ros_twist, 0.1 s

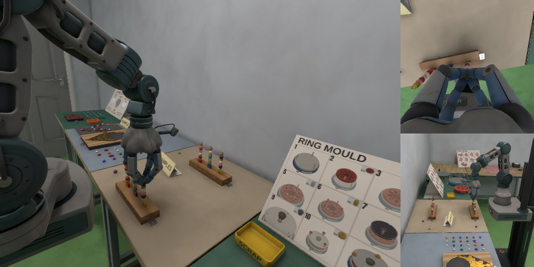R 298 -76 128, 0 0 -100, -84 -54 0, 8, tips 0 -14 157, 14 0 157, 0 13 158, -13 0 157. Base. Camera 79 -560 442, 64 71 -31, 76 -65 7

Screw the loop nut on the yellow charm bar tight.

twist: {linear: {x: 0.003, y: 0.006, z: 0.002}, angular: {x: 0.00, y: 0.00, z: 0.09}}
gripper: {position: 0.009}
thumb: {thumb_x: 0.000, thumb_y: -0.034, thumb_z: 0.004}
index: {index_x: 0.032, index_y: 0.000, index_z: 0.001}
middle: {middle_x: 0.000, middle_y: 0.020, middle_z: -0.010}
ring: {ring_x: -0.032, ring_y: 0.000, ring_z: 0.000}
cmd_vel: {linear: {x: 0.000, y: 0.000}, angular: {z: 0.00}}
